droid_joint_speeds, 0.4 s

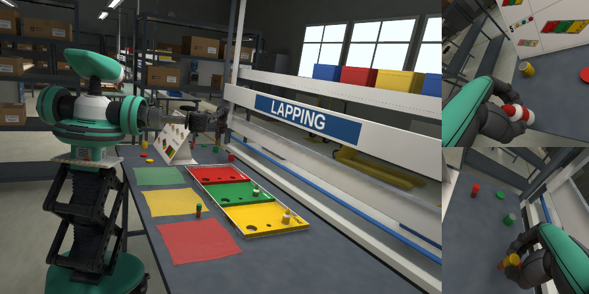R joints 58 90 -49 78 100 -58 -17, 486 -589 1009, 0 1 -100, 100 4 0, 14, tips 15 29 124, 24 59 126, 6 58 125, -10 43 56, -22 42 50. L joints 77 42 -73 125 51 -79 54, 439 25 977, 0 0 -100, -90 44 0, 23, tips 15 -26 124, 24 -64 125, 6 -64 126, -10 -43 56, -22 -41 51. Torso joints 263. Base. Camera -1401 -720 1491, 96 5 -27, 9 -99 11

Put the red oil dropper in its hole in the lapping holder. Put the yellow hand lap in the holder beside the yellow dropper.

[0.00, 0.02, -0.01, 0.01, 0.02, 0.01, -0.01, 1.00, 0.000, 0.000, 0.000, 0.000, 0.000, 0.000, 0.000, 0.000, 0.000, 0.000, 0.000, 0.000, 0.000, 0.000, 0.000, 0.00, 0.00, 0.00, 0.01, 0.00, -0.01, 0.01, 0.91, 0.000, 0.000, 0.000, 0.000, 0.000, 0.000, 0.000, 0.000, 0.000, 0.000, 0.000, 0.000, 0.000, 0.000, 0.000, 0.000, -0.005, -0.002, -0.009]
